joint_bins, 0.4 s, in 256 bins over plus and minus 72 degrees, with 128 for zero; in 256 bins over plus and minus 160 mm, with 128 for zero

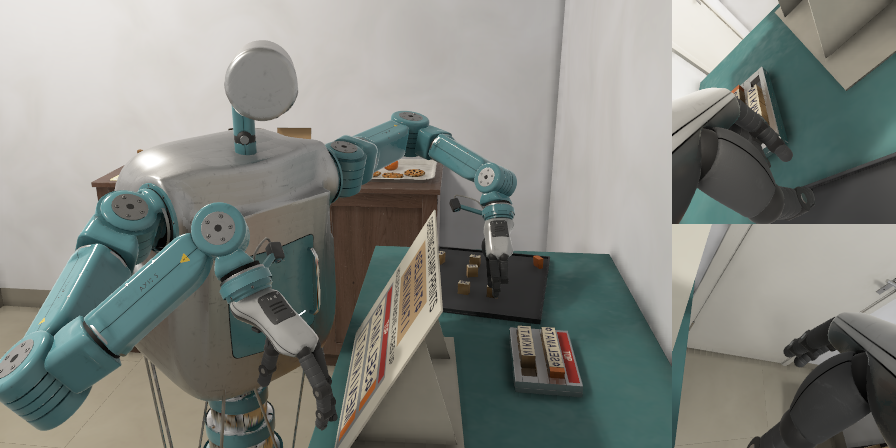R joints 66 51 -35 132 55 -107 55, 468 -238 176, 0 0 -100, 100 0 0, 96, tips 15 -12 123, 21 106 124, 4 106 125. L joints 85 108 -88 122 113 -48 -45, 345 411 70, 0 0 -100, -69 73 0, 18, tips 15 -24 124, 15 -70 125, 6 -43 74. Torso joints 261. Base. Camera 1032 -710 650, -68 66 -32, 71 71 -3

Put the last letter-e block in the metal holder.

128 128 128 128 128 128 128 255 128 128 128 128 128 128 128 128 128 115 158 126 145 101 155 179 47 128 128 128 128 128 128 128 128 128 128 128 128 128
